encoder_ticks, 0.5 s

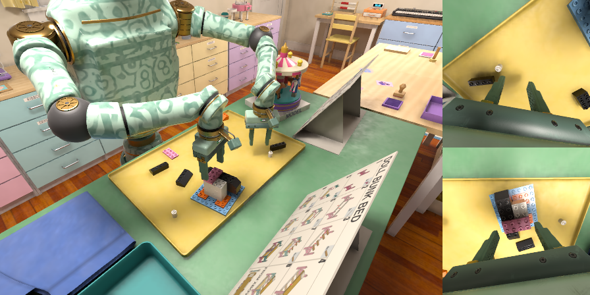R joints 83 14 -87 83 109 -105 -91, 504 -31 114, -1 1 -100, 22 -98 -2, 74. L joints 82 41 -93 95 104 -92 38, 498 211 71, -1 -1 -100, -71 -71 1, 47. Torso joints 304. Base. Camera 885 -386 598, -55 56 -62, 72 69 -1
2994,2211,1060,2992,3291,851,1014,74,2985,2520,984,3128,3234,1002,2476,47,304,0,0,2048

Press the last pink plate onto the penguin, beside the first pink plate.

2992,2208,1061,2982,3290,852,1006,74,2984,2515,985,3118,3236,1003,2469,47,304,-50,-2,2048
